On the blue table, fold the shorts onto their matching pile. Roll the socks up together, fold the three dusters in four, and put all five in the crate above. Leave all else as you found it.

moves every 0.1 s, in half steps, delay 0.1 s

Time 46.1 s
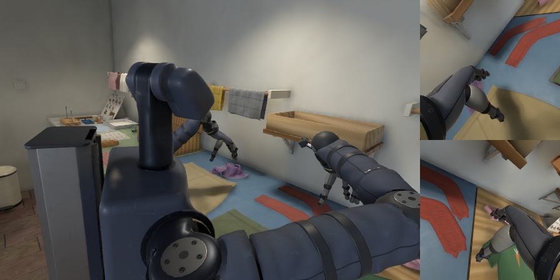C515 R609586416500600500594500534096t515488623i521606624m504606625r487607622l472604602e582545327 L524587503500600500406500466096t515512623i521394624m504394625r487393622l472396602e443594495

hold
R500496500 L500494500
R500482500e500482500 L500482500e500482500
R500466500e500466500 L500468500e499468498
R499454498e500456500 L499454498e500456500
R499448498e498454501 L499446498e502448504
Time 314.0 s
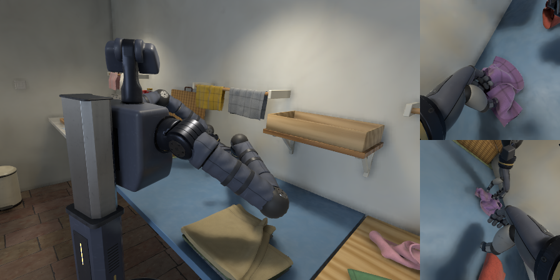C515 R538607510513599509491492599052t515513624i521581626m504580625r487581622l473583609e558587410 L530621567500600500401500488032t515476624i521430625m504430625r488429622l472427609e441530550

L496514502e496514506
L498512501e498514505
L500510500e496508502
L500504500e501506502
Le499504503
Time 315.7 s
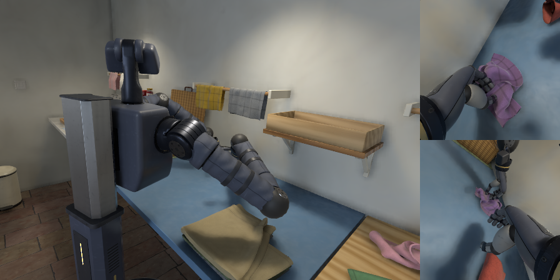C515 R538607510513599509491492599052t515513624i521581626m504580625r487581622l473583609e558587410 L529624567500600500401500488014t515467624i521438625m504440626r488440622l472438609e440533551

Lt500496500i500504500m500506500r500505500l501505500
Lt500496500i500504500m500506500r500506500l501505500
Lt500495500i500504500m500506500r500506500l500505500
Lt500495500i500504500m500506500r500506500l500505500
Lt500495500i500505500m500506499r500506500l500505500
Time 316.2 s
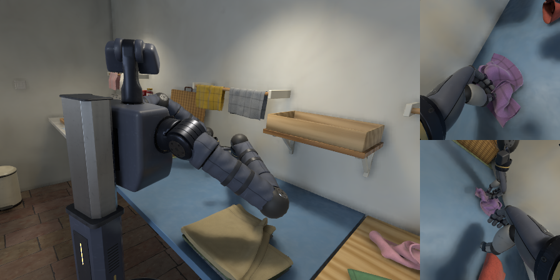C515 R538607510513599509491492599052t515513624i521581626m504580625r487581622l473583609e558587410 L529624567500600500401500488001t515462625i521443625m504448626r488448622l472445609e440533551

Lt500495500i500505500m500505499l500505500
Lt500493499i500506500l500504500
Lt500495499i500506499
Lt500497499i500508498
Lt501483494i499509497m501506497
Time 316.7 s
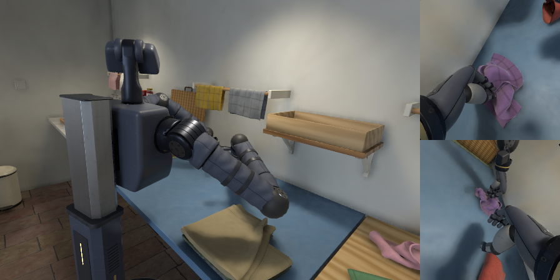C515 R538607510513599509491492599052t515513624i521581626m504580625r487581622l473583609e558587410 L529624567500600500401500488000t515462626i521448626m504450626r488453622l472451609e440533551

Lt502471488i499514494m501509496
Lt504461480i498519490m501511493
hold
Li497521490m500508495
Lt504473485i497517492
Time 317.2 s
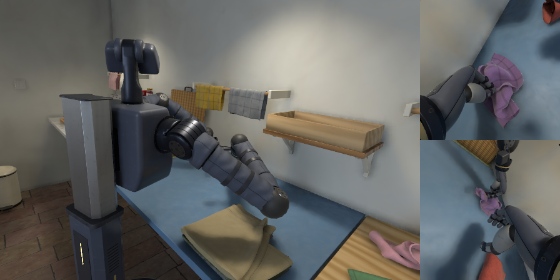C515 R538607510513599509491492599052t515513624i521581626m504580625r487581622l473583609e558587410 L529624567500600500401500488000t515450622i522450625m505454624r488453622l472451609e440533551

Lt504474485
hold
hold
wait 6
R501506508t500505500i500495500m500495500r500495500l500495500 L497494499
R506516519497500499500 L497488499
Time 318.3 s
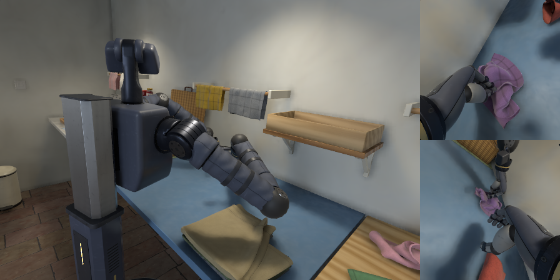C515 R538607511513599509491492599052t515513624i521581626m504580625r487581622l473583609e557588411 L529624567500600500401500488000t516450622i524448626m506454624r488453622l472451609e440532551

R511526532497500497500t500505500i500495500m500495500r500495500l500495500 L496480500e489488505
R516530543496500495500t500504500i500495500m500496500r500495500l500496500 L494474500e482488510
R518532549496500495500t500502500i500498500m500499500 L488472503500498500500e480480509
R520532552496500495500t501511498i500493499m500497499 L486472502e480480509
R522528553t500502500i500498500m500499500 L480474500500496500500e474480511
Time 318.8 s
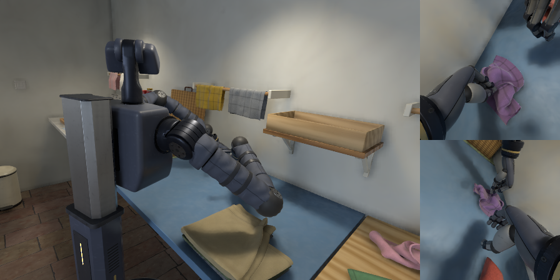C515 R542615521516599506491496599039t515520624i521573626m504574625r487573622l473576609e555594422 L527618567500600500401500487000t516450622i524448626m506454624r488453622l472451609e436528553

R525524555497498499500t501509498i500494499m500496499 L477476501500494500500t501490496i497510496m499500499r500496500l500497500e477474507
R530518555497498499500t499496501i500502501m500500501 L473478503500494500500l500496500e476468504
R530514555497498499500i500502500 L470482502500494500500t500493498i497508497e474474506
R529510553499496498500 L468484502500494500500t500497498i498506498m499499501r500499500e471478508
R526508546499496498500 L473488503500494500500t500502499i499503499m499498501e476482506
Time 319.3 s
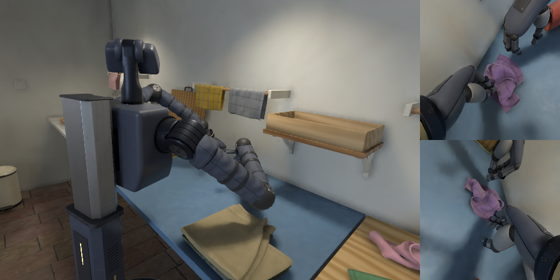C515 R549621536517599503489499599034t515522624i521571625m504572626r487573622l473575609e554595437 L520612567501600500402501482000t515451623i523447626m505453624r488449622l472447609e429520555

R518504533 L479490502t499506500i499502500m499497502e481490506
R514502522500500500500 L487494499499498503500t499504500e487496505
R506502510 L494496500t499502500i500503499m499497502e493498503
Lm499496502e498500501
L499500498t499501500i500501500
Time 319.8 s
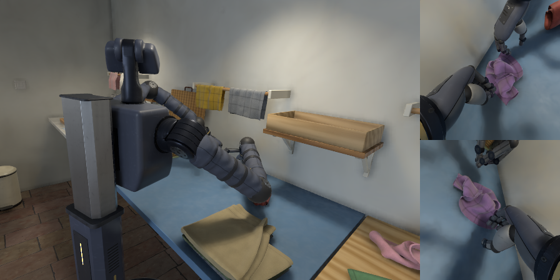C515 R553622543517599502488500599036t515521625i521572625m504572626r487573622l473575609e553594442 L516610568500600500402500479000t514454622i523448626m504453624r488449622l472447609e426519556

Lt499502500
Lm499496502
Lt499502500i500501500
Le497506503
Lm499495502e486518512
Lt499502500e476534521
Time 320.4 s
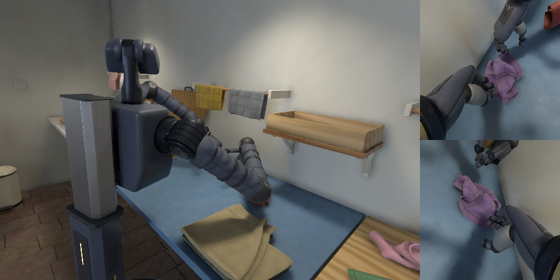C515 R553622543517599502488500599036t515521625i521572625m504572626r487573622l473575609e553594442 L516610568500600500402500479000t514455621i523448626m503451625r488449622l472447609e424520557

Lm499498501e471546525
Le470554526
L500500500e471560523
R500500500 Lt501495498i500503499m501502499e475564519
Lt502483492i499509496m501505497e476564515
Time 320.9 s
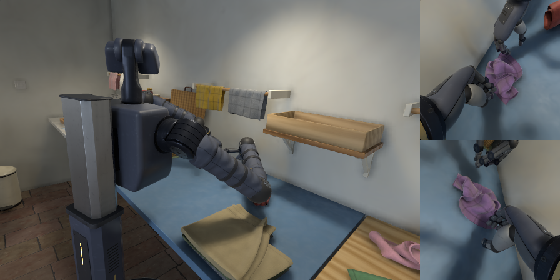C515 R553622543517599502488500599036t515521625i521572625m504572626r487573622l473575609e553594442 L516610568500600500402500479000t513456621i523449626m502449626r488449622l472447609e417535563

Lt504472485i497516492m501509495e480562510
Re500500500 Lt503481491i498510496m501506497e483568507
Lt502492496i500504498m502504498e484568503
Lt502501500i504500501m502503499e490572498
Lt500507502i501496502m502501500e495570493
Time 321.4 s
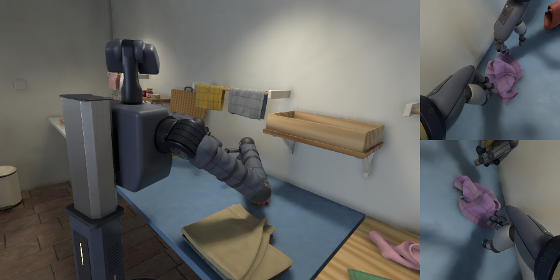C515 R553622543517599502488500599036t515521625i521572625m504572626r487573622l473575609e553594442 L516610568500600500402500479000t513450619i523452625m502448626r488449622l472447609e412554565

Lm501501499e495570489
Lt499505501e500568485
Lm500501499e503566481
Lt499504501e505556481
hold
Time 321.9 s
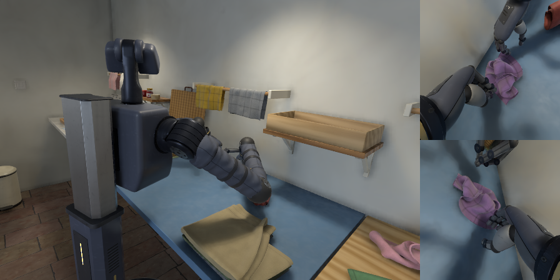C515 R553622543517599502488500599036t515521625i521572625m504572626r487573622l473575609e553594442 L516610568500600500402500479000t513453619i523450626m503449626r488449622l472447609e413572560

L500500500i501497501
Lm501501500
hold
Lm501501499
L504502500t499505501i500498500m500499499r500498500l500498500
L513504499500504500500t498514503i501492502m499492501r500492500l500492501
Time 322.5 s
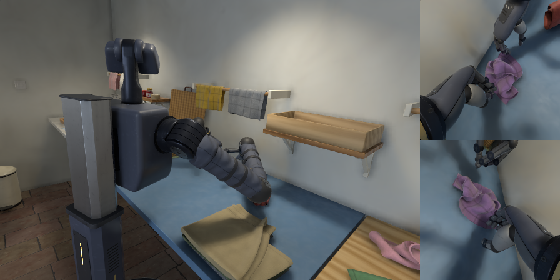C515 R553622543517599502488500599036t515521625i521572625m504572626r487573622l473575609e553594442 L516610568500600500402500479000t513454620i524447626m503449626r488449622l472447609e413572560

L523510497500508500500t498523502i499482501m500481502r500482500l500483501
L531516496500510500500t500522502i500483501m500480501r500485500
L533520495500512500500i500486499m501487499r500491499l501492499
L533522495501512497500t502506501i498493499r500494500l501493499
L531526496501512497500t501501501
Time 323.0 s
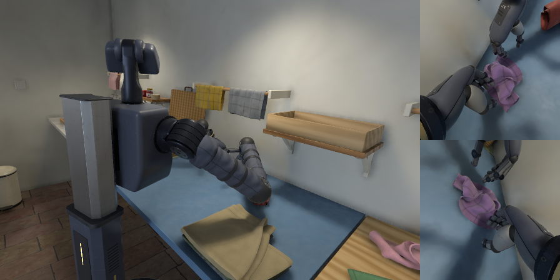C515 R553622543517599502488500599036t515521625i521572625m504572626r487573622l473575609e553594442 L523614567500600500401500488035t512479623i524430627m503429626r488432621l472431610e421573557

L526530495500510500500t501499501i498499499l500496500
L522526495500508500500
L516518496500506500500t501499500i500501499
L508510499t501499500
L504504498i499500500
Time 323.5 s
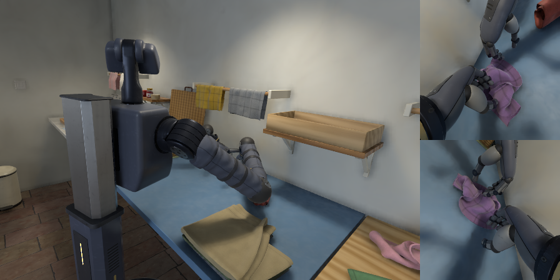C515 R553622543517599502488500599036t515521625i521572625m504572626r487573622l473575609e553594442 L529621566500600500400500496036t514479624i522428626m504429625r488429622l473426609e427575554

L500502500t501499501i499500500
hold
hold
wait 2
L500506500500502500500
L500516500
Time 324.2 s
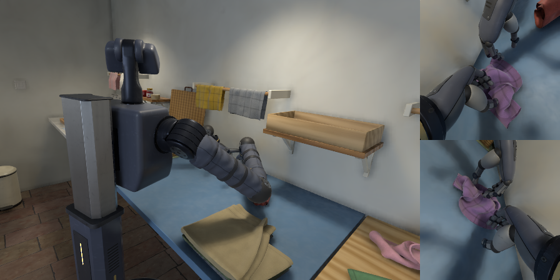C515 R553622543517599502488500599036t515521625i521572625m504572626r487573622l473575609e553594442 L530621566500600500400500496034t515478625i521428626m504429625r488429622l473426609e427575553

L502522499
L502522499
L502520499
L502516499
L502510499
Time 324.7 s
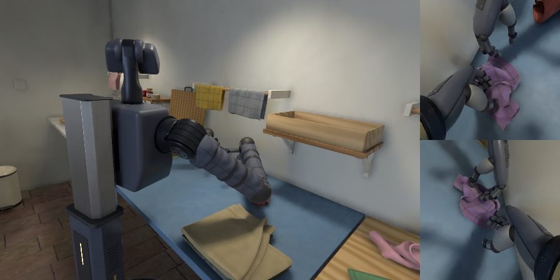C515 R553622543517599502488500599036t515521625i521572625m504572626r487573622l473575609e553594442 L530627566500600500400500497034t515478625i521428626m504429625r488429622l473426609e428578552

hold
hold
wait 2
Lt500494500i500506500m500505500r500506500l500504500
hold
Lt500494500i500506500m500505500r500506500l500504500
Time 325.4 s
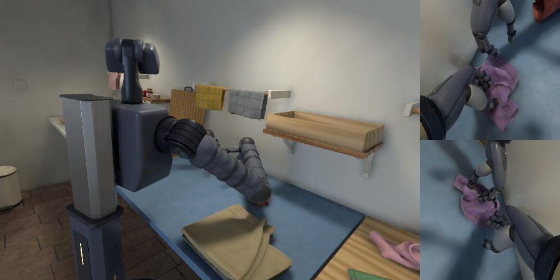C515 R553622543517599502488500599036t515521625i521572625m504572626r487573622l473575609e553594442 L530628566500600500400500496027t515474625i521432626m504432626r488433622l473429609e428578552

Lt500494500i500507500m500506500r500506500l500505500
Li500506500r500506500l500505500
Lt500495500i500507500m500506500r500506500l500505500
Lt500494500i500507500m500506500r500506500l500506500
Lt500494500i500507500m500506500r500506500l500506500
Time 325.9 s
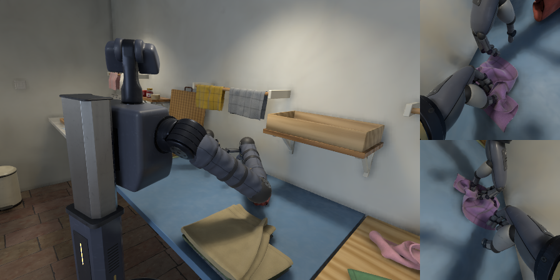C515 R553622543517599502488500599036t515521625i521572625m504572626r487573622l473575609e553594442 L530628566500600500400500496012t515467625i521442626m504440626r488441622l472436609e428578552

Lt500494499i500507499m500506499r500506500l500506500
Lt500493499i500508499m500506499r500506500l500506500
Lt500494500i500507499m500506500r500506499l500506500
Li500507499r500506499l500506500
Lt500498499m501506499l500506500
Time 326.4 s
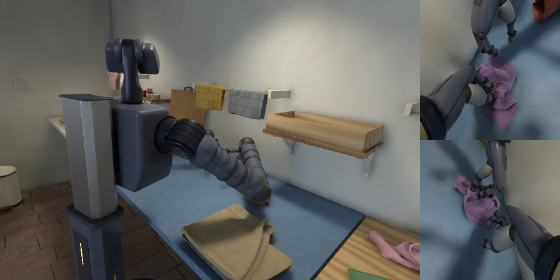C515 R553622543517599502488500599036t515521625i521572625m504572626r487573622l473575609e553594442 L530627566500600500400500496002t514464626i522448626m503446627r487451621l472446610e428578552

Lt501496498i499503499l501506500
Lt502480494i499509497m501506497
Lt504467488i498514494m500508496
Lt505459481i498520491m501510494
Lt505460480m501512493
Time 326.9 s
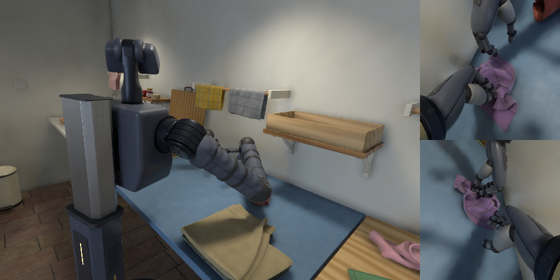C515 R553622543517599502488500599036t515521625i521572625m504572626r487573622l473575609e553594442 L530628566500600500400500496000t515463626i521449626m504447626r487453621l473452610e428578552

Lt505460480i497521490m501512494
hold
hold
hold
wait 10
R504500505 L496490502
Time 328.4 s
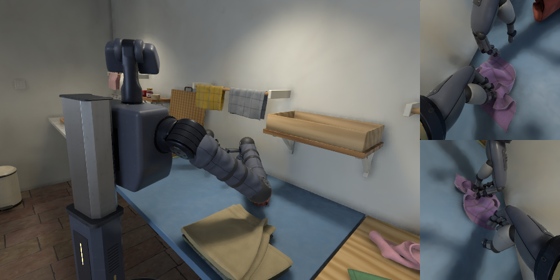C515 R553622543517599502488500599036t515521625i521572625m504572626r487573622l473575609e553594442 L530628566500600500400500496000t514462626i522449626m503448626r488453621l473452610e428578552

R506502510500498500500 L494476500
R508502514499496503500 L490464502500496500500
R511502517 L484456503500494500500
R515500520501496502500 L476454504500492500500
R515502520501496502500 L470458500500490500500
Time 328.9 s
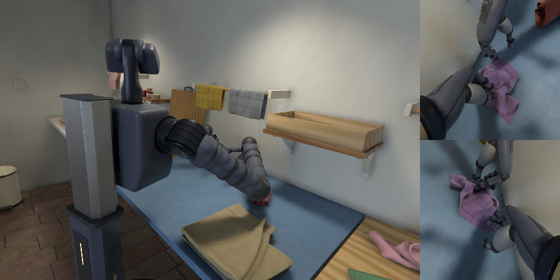C515 R556622547515599502485500599036t515521625i521572625m504572626r487573622l473575609e553593446 L526618566500600500400500492000t514462626i522449626m503448626r487453621l473452610e423575555

R512502519 L463466500500488500500
R512502519501498502500 L461472501500490500500
R510500513499496503500 L467480503500492500500
R506500508 L477488501498494501500e479490511
L489496500
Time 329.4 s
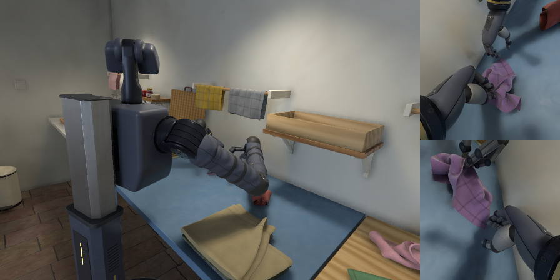C515 R559623551514599502482500598036t515521625i521572625m504572626r487573622l473575609e552592450 L518612567501600500401501484000t514462626i522449626m503448626r487453621l473452610e415574559

R501500502 L497498499
hold
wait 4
L503498501
hold
L500500500
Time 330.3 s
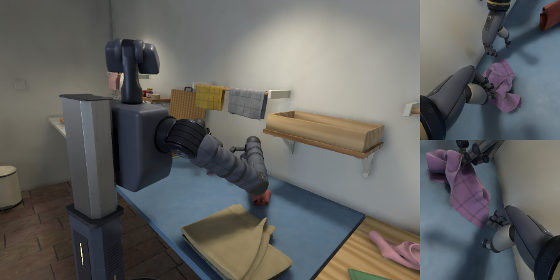C515 R559623552514599502482500598036t515521625i521572625m504572626r487573622l473575609e552591451 L517611567500600500401500483000t514462626i522449626m503448626r487453621l473452610e414573560

hold
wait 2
R494500507501500502500t500501500m500499500r500498500l500498500
R489502515500500506500t500506499i500498500m500498499
R484504524498500510500t500502500m500498500l500498500
R482508529498498510500t500504500m500498500
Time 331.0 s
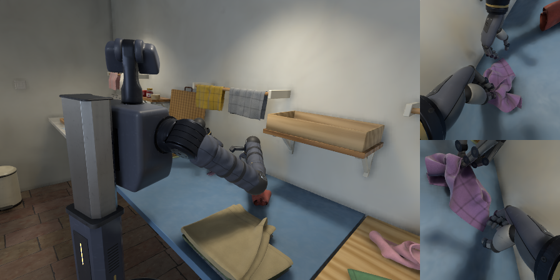C515 R557624555509600502482500598031t515525624i521571625m504571625r487571622l472573609e551591454 L517611567500600500401500483000t514462626i522449626m503448626r487453621l473452610e414573560

R481514527499498509500t500499500m500499500
R486520523499500509500t500499500
R491520515
R493516509m500501500
R497510503
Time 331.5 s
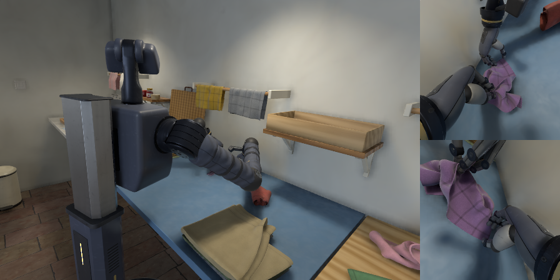C515 R553628560503600501482500598031t515524624i521570625m504570625r487571622l472573609e547592459 L517611567500600500401500483000t514462626i522449626m503448626r487453621l473452610e414573560

hold
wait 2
R500502500
R500504500
R500506500
R500506500
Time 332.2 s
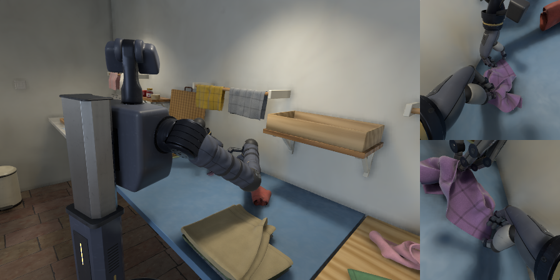C515 R553629560504600501482500598032t515524624i521570625m504571625r487571622l472573609e547593459 L517611567500600500401500483000t514462626i522449626m503448626r487453621l473452610e414573560

hold
hold
R500502500
R500504500
hold
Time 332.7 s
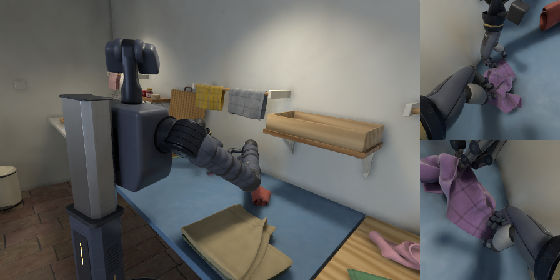C515 R553630560504600501482500598032t515524624i521570625m504571625r487571622l472573609e547593459 L517611567500600500401500483000t514462626i522449626m503448626r487453621l473452610e414573560

R499504498
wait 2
R500504500t500504500i500497500m500496500r500496500l500496500
Ri500496500m500495500r500495500l500495500
Rt500505500m500495500r500495500l500495500
Rt500504500i500496500m500495500r500495500l500495500
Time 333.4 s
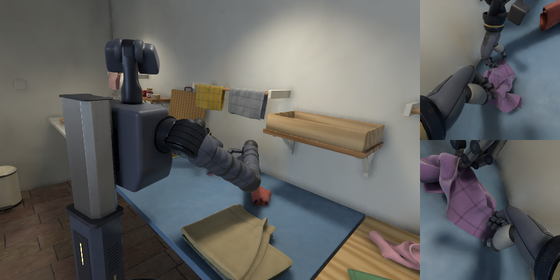C515 R553630560504600501482499598024t515527624i521567625m504566625r487566622l472569609e547593459 L517611567500600500401500483000t514462626i522449626m503448626r487453621l473452610e414573560

R500506500t500504500i500496500m500495500r500495500l500495500
Rt500504500i500496500m500495500r500495500l500495500
Rt500504500i500496500m500495500r500495500l500495500
R501506497t500505500i500496500m500495500r500495500l500495500
Rt500505500i500496500m500495500r500495500l500495500
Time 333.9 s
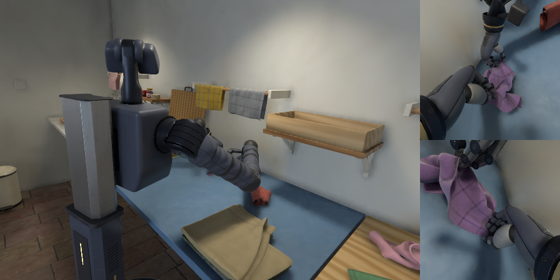C515 R553630561504600501482499598014t515532625i521562625m504559626r487559622l472561609e547593459 L517611567500600500401500483000t514462626i522449626m503448626r487453621l473452610e414573560

Rt500505500i500495500m500494500r500495500l500495500
Rt500506500i500495500m500494500r500495500l500495500
Rt500507500i500495500m500494500r500495500l500495500
Rt500507499i500495500m500494499r500495500l501495500
Rt500509499i500494500m500494499r500495500l501494500
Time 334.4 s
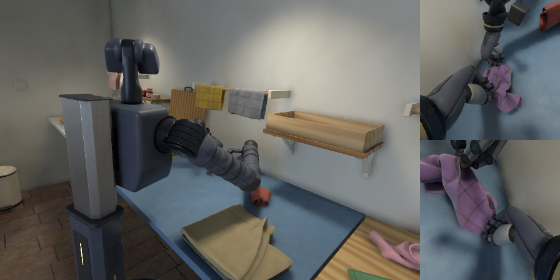C515 R553630560504600501482500598001t515537625i521556626m504551626r487551622l472553609e547593459 L517611567500600500401500483000t514462626i522449626m503448626r487453621l473452610e414573560

Rt500509499i500494500r500496500
R502506499i500494499m500497500
Rt501510497i500493498m500498499
Rt503522491i499486495m501494497
Rt505534483i498480491m501491495
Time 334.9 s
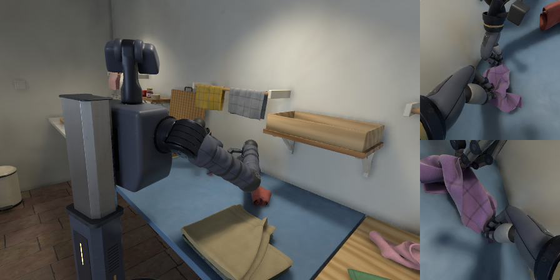C515 R553630560504600501482499598000t514542625i521553626m504547625r487547622l473549609e547593459 L517611567500600500401500483000t514462626i522449626m503448626r487453621l473452610e414573560

Rt506535482i498479490m501491495
hold
Rt505528484
R499506498
hold
Rt506527485
hold
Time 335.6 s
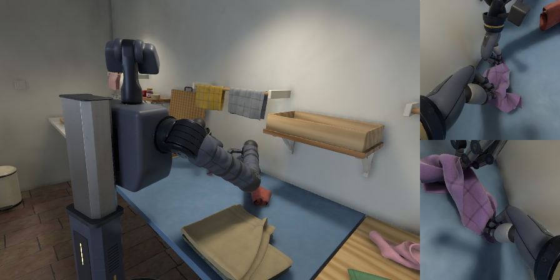C515 R553630560504600501482499598000t513550622i521550625m502547625r487547622l473549609e547593459 L517611567500600500401500483000t514462626i522449626m503448626r487453621l473452610e414573560

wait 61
R498498496500500500500
R498490494501502497500
R498478494503504497500
R495474493504504498500
R497476493504504498500
R498482494501504497500
